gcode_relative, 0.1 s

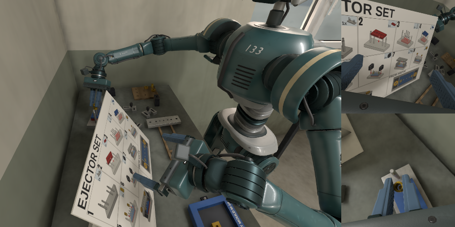R 604 -289 959, 25 53 -81, 90 -43 -1, 15. L 429 189 1093, 52 -75 -40, -71 -64 28, 110. Base. Camera 498 461 1424, -28 -76 -58, -95 30 7

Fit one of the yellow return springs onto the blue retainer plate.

T1 G91 G1 X-0.1 Y0.3 Z-8.3 A0.0 B0.0 C0.0 S0.5
